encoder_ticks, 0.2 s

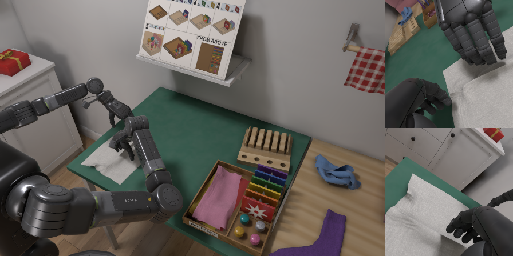R joints 54 26 -55 98 71 -74 -25, 451 -20 55, 0 -2 -100, 16 99 -2, 71, tips 15 4 125, 21 90 126, 4 90 125, -12 88 121, -27 90 109. L joints 65 25 -56 67 85 -73 -50, 568 96 54, 0 2 -100, -17 99 2, 73, tips 15 -3 125, 21 -89 126, 4 -91 126, -12 -90 122, -28 -91 109. Torso joints 262. Base. Camera -122 -721 956, 63 40 -67, 52 -86 -3
2663,2349,1424,3165,2856,1207,1762,71,15,4,125,21,90,126,4,90,125,-12,88,121,-27,90,109,2789,2331,1410,2815,3014,1213,1479,73,15,-3,125,21,-89,126,4,-91,126,-12,-90,122,-28,-91,109,262,0,0,2048

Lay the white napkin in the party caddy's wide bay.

2645,2346,1411,3207,2848,1208,1769,64,15,8,125,21,87,126,4,85,125,-12,85,121,-27,87,109,2794,2298,1408,2778,3022,1209,1441,66,15,-6,125,21,-85,126,4,-86,126,-12,-86,122,-28,-88,109,262,0,0,2048
